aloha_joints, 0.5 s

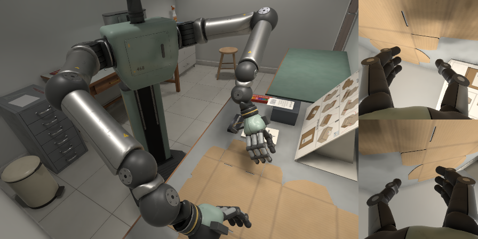R joints 95 22 -124 49 -20 36 22, 809 -129 875, 35 57 -74, -61 74 28, 74, tips 0 -48 145, 23 45 146, 0 45 146, -23 45 146. L joints 104 39 -122 110 -44 -35 83, 654 178 859, 67 -4 -75, -24 93 -27, 75, tips 0 48 145, 23 -45 147, 0 -45 147, -23 -45 147. Torso joints 658. Base. Camera 938 -312 1388, -72 38 -58, 52 85 -9
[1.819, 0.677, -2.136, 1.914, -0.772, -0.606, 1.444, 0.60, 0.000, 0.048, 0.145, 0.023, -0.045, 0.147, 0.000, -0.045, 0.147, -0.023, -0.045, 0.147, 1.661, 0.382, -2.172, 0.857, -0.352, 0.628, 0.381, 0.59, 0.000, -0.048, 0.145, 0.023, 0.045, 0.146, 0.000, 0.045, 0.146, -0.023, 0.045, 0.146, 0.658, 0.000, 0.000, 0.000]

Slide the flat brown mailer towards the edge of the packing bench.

[1.792, 0.667, -2.171, 1.884, -0.705, -0.617, 1.408, 0.63, 0.000, 0.050, 0.145, 0.023, -0.048, 0.146, 0.000, -0.048, 0.146, -0.023, -0.048, 0.146, 1.569, 0.324, -2.169, 0.726, -0.295, 0.652, 0.364, 0.63, 0.000, -0.050, 0.145, 0.023, 0.048, 0.146, 0.000, 0.048, 0.146, -0.023, 0.048, 0.146, 0.658, 0.000, 0.000, 0.000]
